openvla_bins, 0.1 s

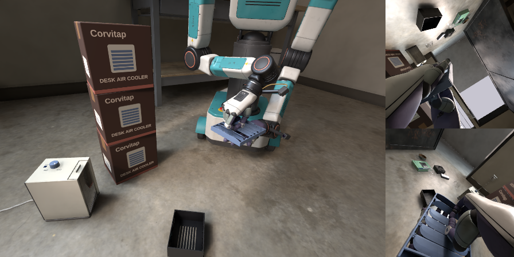R 141 11 613, -5 88 47, -85 21 -48, 0, tips 16 43 98, 20 54 102, 7 33 73, -8 29 66, -17 31 58. L 183 -32 579, -29 -56 -77, 76 -62 17, 27, tips 57 -103 74, 27 -141 91, 4 -150 97, -18 -140 95, -40 -120 81. Camera 575, 5 -87 -49

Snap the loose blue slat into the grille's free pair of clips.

128 127 128 128 130 129 0 128 128 128 128 128 128 128 128 128 128 128 128 128 128 128 128 128 128 128 128 128 32 127 128 128 128 128 128 128 128 128 128 128 128 128 128 128
